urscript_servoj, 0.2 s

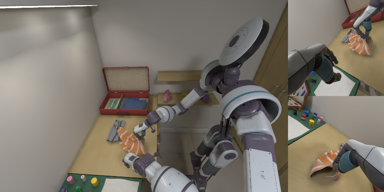R joints 31 17 -44 113 2 -92 46, 589 13 132, 1 -1 -100, 100 0 1, 0, tips 19 47 154, 27 60 154, 5 62 155. L joints 55 71 -65 114 66 -40 10, 597 297 205, 7 -5 -100, -81 57 -9, 38, tips 22 -29 153, 30 -87 155, 6 -87 154. Torso joints 569. Base. Camera 441 740 1056, 10 -82 -56, -99 -9 -6
servoj([0.5330, 0.2945, -0.7686, 1.9745, 0.0334, -1.6055, 0.8092]) # right
rq_move(255) # right
set_thumb([0.019, 0.047, 0.154]) # right
set_index([0.027, 0.060, 0.154]) # right
set_middle([0.005, 0.062, 0.155]) # right
servoj([0.9646, 1.2453, -1.1360, 1.9972, 1.1514, -0.7029, 0.1707]) # left
rq_move(174) # left
set_thumb([0.022, -0.029, 0.153]) # left
set_index([0.030, -0.087, 0.155]) # left
set_middle([0.006, -0.087, 0.154]) # left
set_torso([0.569])
set_base([0.000, 0.000, 0.0000])

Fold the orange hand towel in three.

servoj([0.4936, 0.3395, -0.7496, 1.9964, 0.0448, -1.5696, 0.8053]) # right
set_thumb([0.025, 0.079, 0.141]) # right
set_index([0.029, 0.043, 0.146]) # right
set_middle([0.006, 0.051, 0.149]) # right
servoj([0.9643, 1.2448, -1.1365, 1.9962, 1.1517, -0.7029, 0.1700]) # left
set_base([0.000, 0.000, 0.0002])
